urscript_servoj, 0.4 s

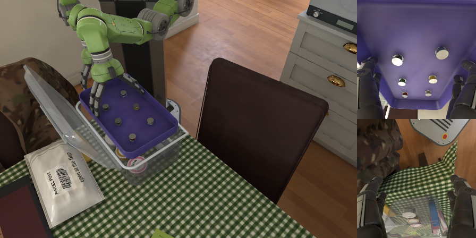R joints -29 -59 59 119 132 131 43, 293 -79 78, 23 13 -97, -48 88 0, 126, tips 18 -74 147, 18 74 147, -18 74 147, -18 -74 147. L joints -30 -12 84 50 47 -152 37, 496 31 170, 23 17 -96, -65 76 -2, 126, tips 18 88 135, 18 -81 143, -18 -81 143, -18 87 141. Torso joints 631. Camera 1166 256 846, -67 -2 -75, -3 100 0
servoj([-0.5124, -1.0242, 1.0270, 2.0742, 2.3109, 2.2811, 0.7491]) # right
rq_move(0) # right
set_thumb([0.018, -0.074, 0.147]) # right
set_index([0.018, 0.074, 0.147]) # right
set_middle([-0.018, 0.074, 0.147]) # right
set_ring([-0.018, -0.074, 0.147]) # right
servoj([-0.5279, -0.2104, 1.4739, 0.8720, 0.8244, -2.6614, 0.6493]) # left
rq_move(0) # left
set_thumb([0.018, 0.088, 0.135]) # left
set_index([0.018, -0.081, 0.143]) # left
set_middle([-0.018, -0.081, 0.143]) # left
set_ring([-0.018, 0.087, 0.141]) # left
set_torso([0.631])

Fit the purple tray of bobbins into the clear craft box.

servoj([-0.5321, -0.2270, 1.3919, 0.9420, 0.7593, -2.5842, 0.5964]) # left
set_thumb([0.020, 0.125, 0.098]) # left
set_index([0.018, -0.128, 0.091]) # left
set_middle([-0.018, -0.128, 0.091]) # left
set_ring([-0.018, 0.113, 0.113]) # left
